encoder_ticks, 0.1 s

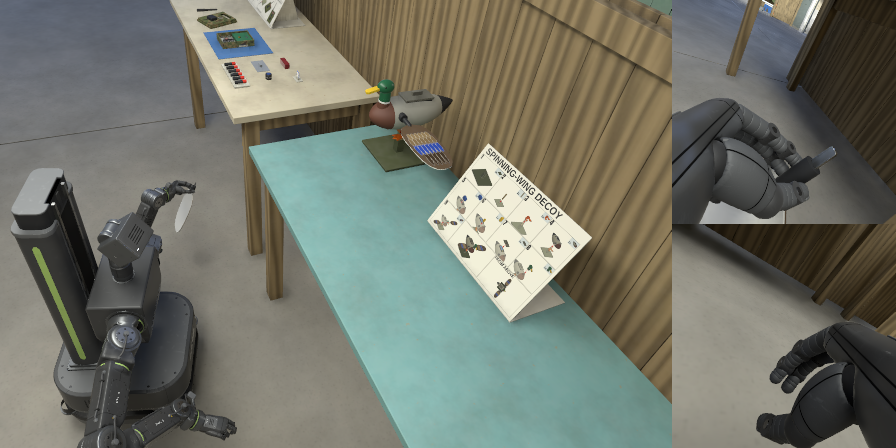R joints 66 92 -118 136 -19 -48 115, 364 -328 175, 28 9 -96, 95 -20 25, 26, tips 13 20 105, 20 58 105, 6 58 106, -9 34 55, -18 33 49. L joints -29 19 91 129 44 -67 77, 178 653 416, 88 24 -40, 26 -96 0, 11, tips 13 -25 105, 20 -48 106, 6 -50 105, -9 -36 47, -18 -35 43. Torso joints 54. Base. Camera 517 -1180 1888, 12 73 -67, 99 -10 8
2803,3098,703,3595,1831,1500,3357,26,13,20,105,20,58,105,6,58,106,-9,34,55,-18,33,49,1713,2265,3082,3519,2554,1286,2928,11,13,-25,105,20,-48,106,6,-50,105,-9,-36,47,-18,-35,43,54,0,0,2048

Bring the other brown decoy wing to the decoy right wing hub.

2802,3098,703,3595,1830,1499,3357,26,13,20,105,20,58,106,6,58,105,-9,34,55,-19,34,49,1712,2265,3082,3519,2553,1285,2928,0,16,-46,98,18,-37,101,5,-43,102,-9,-35,47,-18,-35,43,54,26,-43,2093
